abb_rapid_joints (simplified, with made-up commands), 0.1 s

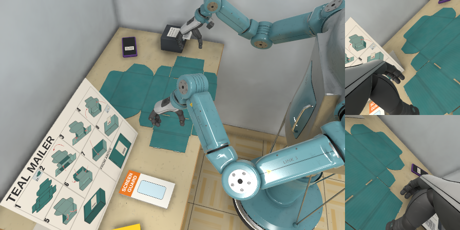R joints 51 24 -13 92 27 -100 11, 589 -287 893, -17 -1 -98, 98 4 -17, 70, tips 15 4 125, 21 89 126, 4 89 125. L joints 66 26 -50 97 38 -97 50, 570 148 893, -17 0 -98, -98 -4 17, 70, tips 15 -4 125, 21 -89 126, 4 -89 125. Torso joints 249. Base. Camera 427 672 1630, 15 -60 -79, -97 -25 0
T_ROB_R: MoveAbsJ [51.5,23.6,-13.0,92.1,27.4,-100.4,10.9], v10, fine, tool0;
T_ROB_R: g_MoveTo 69.7;
T_ROB_R: Set_thumb [15.3,4.4,124.7];
T_ROB_R: Set_index [21.1,88.9,125.6];
T_ROB_R: Set_middle [4.1,89.4,125.3];
T_ROB_L: MoveAbsJ [66.2,26.4,-50.2,97.1,37.9,-97.3,49.9], v10, fine, tool0;
T_ROB_L: g_MoveTo 69.8;
T_ROB_L: Set_thumb [15.4,-4.4,124.7];
T_ROB_L: Set_index [21.1,-89.1,125.5];
T_ROB_L: Set_middle [4.2,-89.2,125.3];
Set_torso [248.9];
Set_base [0.0,0.0,0.0];

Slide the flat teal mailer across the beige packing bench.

T_ROB_R: MoveAbsJ [53.4,22.1,-14.5,87.1,26.2,-97.5,10.2], v200, fine, tool0;
T_ROB_R: g_MoveTo 70.3;
T_ROB_R: Set_thumb [15.4,3.8,124.7];
T_ROB_R: Set_index [21.0,89.6,125.4];
T_ROB_R: Set_middle [4.1,89.7,125.3];
T_ROB_L: MoveAbsJ [66.8,25.0,-50.7,92.2,37.3,-94.4,47.9], v200, fine, tool0;
T_ROB_L: g_MoveTo 70.3;
T_ROB_L: Set_thumb [15.4,-4.2,124.2];
T_ROB_L: Set_index [21.0,-89.9,125.3];
Set_base [0.0,-0.1,0.0];
